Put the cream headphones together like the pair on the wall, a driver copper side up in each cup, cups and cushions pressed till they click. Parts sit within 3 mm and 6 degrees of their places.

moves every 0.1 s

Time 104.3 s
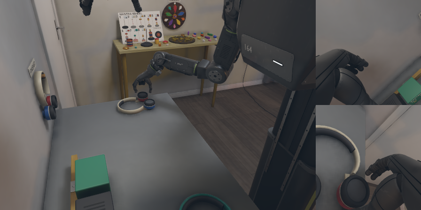C531 R480633510500600499401500511062t512502604i520577605m505577605r492533555l482533549e565587468 L477515368500600500597500522081t513510603i518411604m503410605r489410602l476412586e544459311

Rl500500501
hold
R501499500500500500500
hold
hold
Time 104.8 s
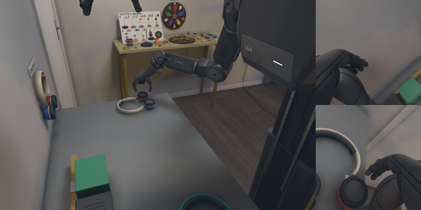C531 R480632510499600499400499507062t512502604i520577605m505577605r492533555l482533550e565586469 L477515368500600500597500522081t513510603i518411604m503410605r489410602l476412586e544459311

hold
R500502496t500504500i500497500m500497500
R499504493t500510500i500491500m500492500
R499504493t500513500i500488500m500488500
Rt500512500i500488500m500488500
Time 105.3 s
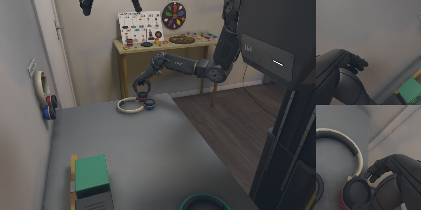C531 R480634508499600499400499507043t513512604i520567605m505568605r492533555l482533550e565586468 L477515368500600500597500522081t513510603i518411604m503410605r489410602l476412586e544459311

R500500498t500503500i500499500m500499500
Rt501507499i499497499m500497499r500500499l500500499
Rt500501500i500497500m500497500r499500500l500499500
Ri500497500m500497500l500499500
